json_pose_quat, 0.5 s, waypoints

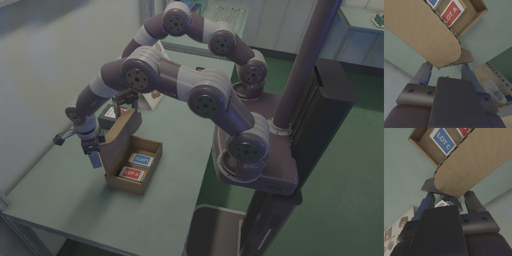R 539 -93 978, 1 7 -100, 59 81 7, 70. L 552 156 981, 2 -7 -100, -51 85 -7, 70. Base. Camera 144 673 1679, 10 -73 -68, -98 -20 6
{"right": {"position": [0.539, -0.093, 0.978], "rotation": [0.004, -0.309, -0.950, -0.036], "gripper": 0.070}, "left": {"position": [0.552, 0.156, 0.981], "rotation": [0.000, 0.267, -0.963, 0.034], "gripper": 0.070}, "base": [0.000, 0.000, 0.000]}

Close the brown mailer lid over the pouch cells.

{"right": {"position": [0.512, -0.083, 0.963], "rotation": [0.011, -0.470, -0.882, -0.035], "gripper": 0.054}, "left": {"position": [0.525, 0.149, 0.965], "rotation": [0.006, 0.427, -0.904, 0.036], "gripper": 0.054}}
